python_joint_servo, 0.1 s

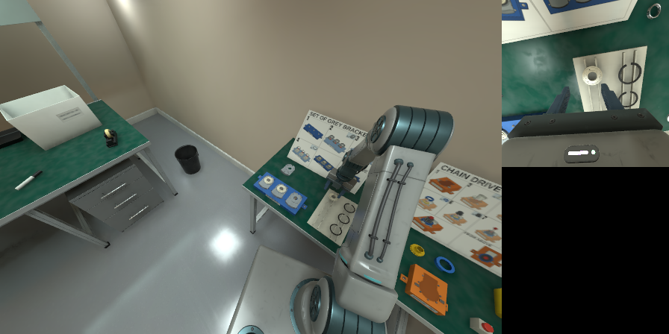R joints -1 43 -5 106 7 32 13, 560 -20 64, -1 1 -100, -37 -93 0, 60. Torso joints 541. Base. Camera -5 180 768, 60 25 -76, 39 -92 0
arm.servo_j([-0.025, 0.747, -0.090, 1.842, 0.128, 0.566, 0.235])
arm.gripper.move(0.060)
torso.move(0.541)
base.move(0.000, 0.000, 0.000)

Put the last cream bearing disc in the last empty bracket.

arm.servo_j([0.025, 0.782, -0.073, 1.822, 0.109, 0.542, 0.159])
